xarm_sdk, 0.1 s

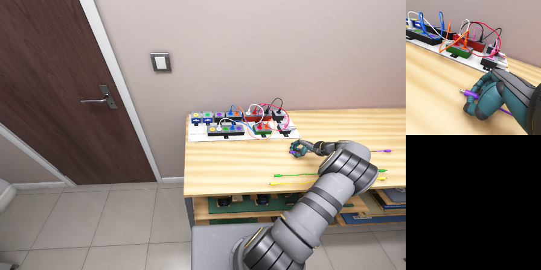R 488 -299 -2, 1 50 -87, 100 -2 -1, 2, tips 14 26 90, 16 45 91, 6 37 60. Base. Camera 19 154 645, 68 -3 -73, -4 -100 0
arm.set_servo_cartesian([487.9, -298.8, -1.5, -179.7, -30.1, 88.6])
arm.set_gripper_position(22)
arm.move_thumb(14.4, 26.5, 89.8)
arm.move_index(15.7, 45.4, 90.9)
arm.move_middle(5.6, 37.0, 59.7)
base.move(0.0, 0.0, 0.0)

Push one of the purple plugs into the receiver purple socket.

arm.set_servo_cartesian([487.9, -299.0, -0.7, -179.7, -30.1, 88.6])
arm.set_gripper_position(0)
arm.move_thumb(15.5, 32.3, 87.9)
arm.move_index(16.8, 39.8, 88.7)
arm.move_middle(5.5, 37.0, 57.7)
base.move(-0.1, 0.1, 0.0)
